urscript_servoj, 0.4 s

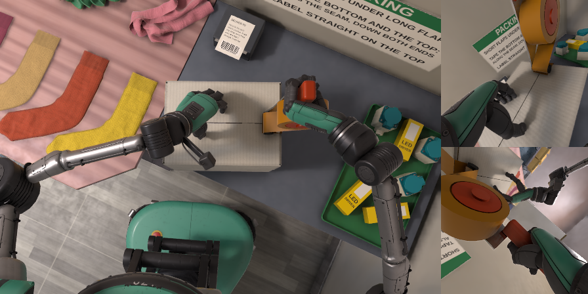R joints 9 59 9 119 97 -50 -125, 511 -256 466, 98 16 -12, -19 94 -28, 0, tips 37 74 95, 19 33 94, 6 30 76, -8 25 74, -18 28 83. L joints 58 22 -70 105 40 -70 48, 441 -87 249, -5 -13 -99, -86 50 -3, 58, tips 15 -11 124, 21 -84 125, 4 -85 125, -13 -85 122, -28 -87 109. Torso joints 396. Base. Camera 269 -131 1199, 12 2 -99, 8 -100 -1
servoj([0.1656, 1.0218, 0.1509, 2.0831, 1.7012, -0.8669, -2.1742]) # right
rq_move(255) # right
set_thumb([0.037, 0.074, 0.095]) # right
set_index([0.019, 0.033, 0.094]) # right
set_middle([0.006, 0.030, 0.076]) # right
set_ring([-0.008, 0.025, 0.074]) # right
set_little([-0.018, 0.028, 0.083]) # right
servoj([1.0142, 0.3920, -1.2238, 1.8318, 0.6996, -1.2202, 0.8357]) # left
rq_move(100) # left
set_thumb([0.015, -0.011, 0.124]) # left
set_index([0.021, -0.084, 0.125]) # left
set_middle([0.004, -0.085, 0.125]) # left
set_ring([-0.013, -0.085, 0.122]) # left
set_little([-0.028, -0.087, 0.109]) # left
set_torso([0.396])
set_base([0.000, 0.000, 0.0000])

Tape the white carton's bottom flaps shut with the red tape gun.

servoj([0.2641, 1.0526, 0.0049, 2.1422, 1.5653, -0.8241, -2.0413]) # right
set_thumb([0.032, 0.088, 0.079]) # right
set_index([0.018, 0.031, 0.092]) # right
set_middle([0.005, 0.031, 0.074]) # right
set_ring([-0.009, 0.026, 0.071]) # right
set_little([-0.016, 0.027, 0.081]) # right
servoj([1.0106, 0.3932, -1.2245, 1.8314, 0.6996, -1.2151, 0.8344]) # left
rq_move(96) # left
set_thumb([0.014, -0.011, 0.124]) # left
set_index([0.021, -0.083, 0.125]) # left
set_middle([0.004, -0.086, 0.126]) # left
set_little([-0.028, -0.087, 0.110]) # left
set_base([0.000, 0.000, 0.0002])
